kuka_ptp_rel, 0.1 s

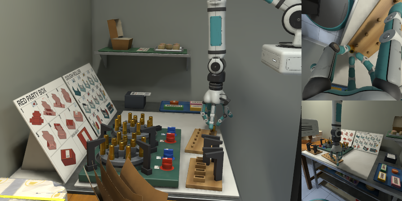R joints 14 48 136 1 -4 14, 350 -72 64, 0 0 -100, 88 -48 0, 24, tips 0 -20 147, 109 -36 133, 11 16 146, -12 17 147, -110 -35 132. Torso joints 828. Base. Camera 497 1464 525, 9 -97 -24, -100 -9 2

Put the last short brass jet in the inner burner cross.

PTP_REL {A1 0.08, A2 0.86, A3 -0.37, A4 -0.10, A5 -0.51, A6 0.02}
GRIP(23.5)
SET_thumb({thumb_x 0.0, thumb_y 1.0, thumb_z 0.0})
